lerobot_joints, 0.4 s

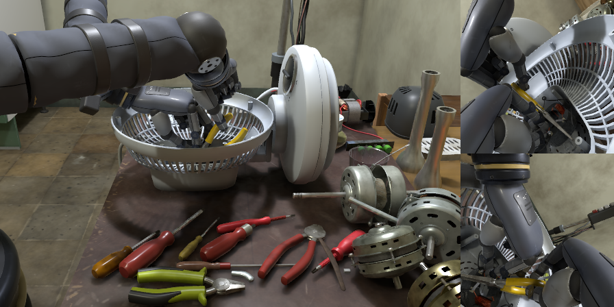R joints 74 12 -74 52 111 -53 -82, 671 48 108, 33 25 -91, -18 96 20, 1, tips 15 35 125, 17 56 126, 6 45 63, -10 43 56, -22 42 51. L joints 91 18 -123 97 -161 68 -67, 627 51 50, 39 5 -92, -92 1 -39, 0, tips 14 -40 123, 23 -48 124, 6 -57 125, -10 -41 60, -22 -40 54. Torso joints 349. Camera 666 -646 396, 3 89 -45, 100 -2 2
{"right_j1.pos": 74.0, "right_j2.pos": 12.1, "right_j3.pos": -73.9, "right_j4.pos": 52.2, "right_j5.pos": 110.6, "right_j6.pos": -53.3, "right_j7.pos": -81.6, "right_grip.pos": 1, "right_thumb_x.pos": 15.2, "right_thumb_y.pos": 34.7, "right_thumb_z.pos": 124.9, "right_index_x.pos": 16.6, "right_index_y.pos": 56.4, "right_index_z.pos": 126.3, "right_middle_x.pos": 6.4, "right_middle_y.pos": 45.0, "right_middle_z.pos": 62.5, "right_ring_x.pos": -10.0, "right_ring_y.pos": 42.9, "right_ring_z.pos": 56.2, "right_little_x.pos": -22.0, "right_little_y.pos": 41.6, "right_little_z.pos": 51.2, "left_j1.pos": 90.9, "left_j2.pos": 18.2, "left_j3.pos": -122.7, "left_j4.pos": 97.0, "left_j5.pos": -160.8, "left_j6.pos": 68.2, "left_j7.pos": -67.4, "left_grip.pos": 0, "left_thumb_x.pos": 14.0, "left_thumb_y.pos": -39.6, "left_thumb_z.pos": 122.5, "left_index_x.pos": 22.7, "left_index_y.pos": -47.7, "left_index_z.pos": 124.5, "left_middle_x.pos": 6.1, "left_middle_y.pos": -57.2, "left_middle_z.pos": 125.1, "left_ring_x.pos": -9.5, "left_ring_y.pos": -40.9, "left_ring_z.pos": 60.4, "left_little_x.pos": -21.5, "left_little_y.pos": -40.3, "left_little_z.pos": 54.3, "t1.pos": 349.5}

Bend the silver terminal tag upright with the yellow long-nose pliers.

{"right_j1.pos": 73.5, "right_j2.pos": 13.7, "right_j3.pos": -74.2, "right_j4.pos": 55.6, "right_j5.pos": 109.2, "right_j6.pos": -50.1, "right_j7.pos": -80.0, "right_grip.pos": 0, "right_thumb_x.pos": 17.8, "right_thumb_y.pos": 51.3, "right_thumb_z.pos": 119.7, "right_index_x.pos": 18.8, "right_index_y.pos": 40.4, "right_index_z.pos": 120.4, "right_middle_x.pos": 6.4, "right_middle_y.pos": 45.0, "right_middle_z.pos": 62.4, "right_ring_x.pos": -10.2, "right_ring_y.pos": 42.4, "right_ring_z.pos": 56.3, "right_little_x.pos": -21.4, "right_little_y.pos": 41.6, "right_little_z.pos": 51.8, "left_j1.pos": 89.9, "left_j2.pos": 17.9, "left_j3.pos": -123.2, "left_j4.pos": 95.8, "left_j5.pos": -160.6, "left_j6.pos": 67.1, "left_j7.pos": -67.5, "left_grip.pos": 0, "left_thumb_x.pos": 16.0, "left_thumb_y.pos": -41.5, "left_thumb_z.pos": 122.3, "left_index_x.pos": 22.3, "left_index_y.pos": -46.2, "left_index_z.pos": 123.9, "left_middle_x.pos": 5.7, "left_middle_y.pos": -50.9, "left_middle_z.pos": 123.7, "left_ring_x.pos": -9.6, "left_ring_y.pos": -41.0, "left_ring_z.pos": 60.3, "left_little_x.pos": -21.4, "left_little_y.pos": -40.3, "left_little_z.pos": 54.2, "t1.pos": 348.8}
